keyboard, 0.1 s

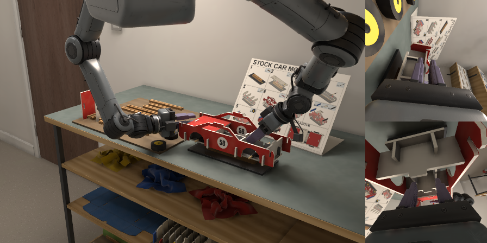R 240 512 1163, -51 76 39, -62 -1 -79, 46. L 32 511 1326, 93 1 38, 1 -100 0, 18. Base. Camera 610, 0 37 93, 100 0 0

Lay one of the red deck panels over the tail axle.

R> a2 r20 i1 x26 L> a15 r4 w7 e1 j3
